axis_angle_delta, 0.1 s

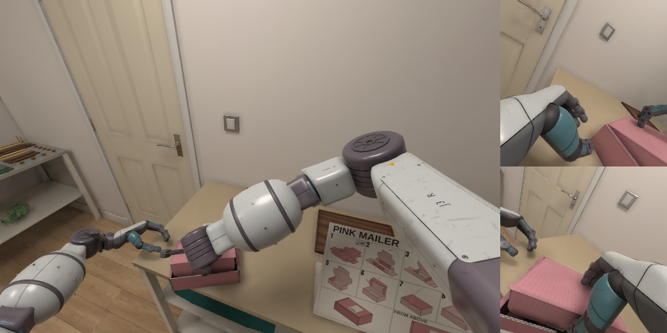R 617 66 913, 10 1 -100, 98 -16 9, 83, tips 22 -1 153, 30 99 154, 6 107 154. L 728 274 859, -33 -85 -42, -93 36 1, 37, tips 21 -29 153, 30 -87 154, 6 -86 154. Base. Camera 152 -12 1542, 85 -11 -52, -13 -99 0

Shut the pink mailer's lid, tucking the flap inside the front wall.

right position: 0.0 -0.1 -0.4; rotation: 0.29 0.94 -0.16 0.8; gripper: 6.8; thumb: 0.0 0.3 0.1; index: 0.0 0.0 0.1; middle: 0.0 -0.3 0.0
left position: 0.1 0.0 -0.1; rotation: -0.40 0.31 0.86 0.1; gripper: 3.7; thumb: 0.0 0.0 0.0; index: 0.0 0.0 0.0; middle: 0.0 0.0 0.0
base: 0.0 0.0 0.0
